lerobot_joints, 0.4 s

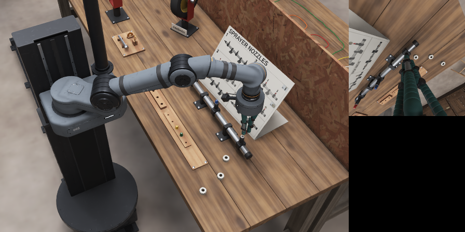R joints -44 -17 60 42 -27 90 -52, 419 561 151, 2 4 -100, 100 -5 2, 11. Torso joints 789. Base. Camera 1163 -137 1426, -56 29 -77, 46 89 0
{"j1.pos": -44.3, "j2.pos": -17.1, "j3.pos": 59.7, "j4.pos": 42.5, "j5.pos": -26.6, "j6.pos": 89.7, "j7.pos": -52.4, "grip.pos": 8, "t1.pos": 789.2, "forward.pos": 0.0, "left.pos": 0.0, "turn_left.pos": 0.0}

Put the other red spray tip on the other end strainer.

{"j1.pos": -43.0, "j2.pos": -18.9, "j3.pos": 59.5, "j4.pos": 45.0, "j5.pos": -25.5, "j6.pos": 86.6, "j7.pos": -50.7, "grip.pos": 6, "t1.pos": 789.2, "forward.pos": 0.0, "left.pos": 0.0, "turn_left.pos": 0.0}
